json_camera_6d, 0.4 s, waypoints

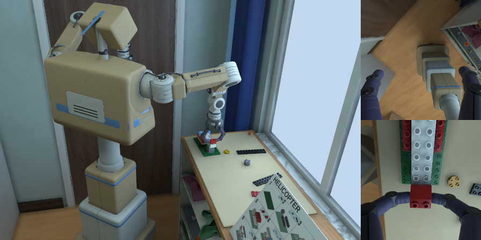R 169 117 1731, -3 88 46, 96 -10 25, 26, tips 0 -22 130, 0 21 130. L -308 -210 1835, -3 89 46, 89 24 -40, 126, tips 0 75 146, 0 -74 147. Base. Camera 1857, 3 -88 -46
{"right": {"position": [0.169, 0.117, 1.731], "rotation": [-0.272, -0.454, 0.848, 0.962, -0.103, 0.254], "gripper": 0.026, "thumb": [0.000, -0.022, 0.130], "index": [0.000, 0.021, 0.130]}, "left": {"position": [-0.308, -0.210, 1.835], "rotation": [0.461, -0.400, 0.792, 0.887, 0.237, -0.397], "gripper": 0.126, "thumb": [0.000, 0.075, 0.146], "index": [0.000, -0.074, 0.147]}, "base": [0.000, 0.000, 0.000]}

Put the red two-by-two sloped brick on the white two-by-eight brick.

{"right": {"position": [0.168, 0.123, 1.734], "rotation": [-0.273, -0.454, 0.848, 0.962, -0.103, 0.255], "gripper": 0.011, "thumb": [0.000, -0.007, 0.122], "index": [0.000, -0.003, 0.116]}, "left": {"position": [-0.308, -0.210, 1.835], "rotation": [0.461, -0.400, 0.792, 0.887, 0.237, -0.397], "gripper": 0.126, "thumb": [0.000, 0.075, 0.146], "index": [0.000, -0.074, 0.147]}, "base": [0.000, 0.000, 0.000]}
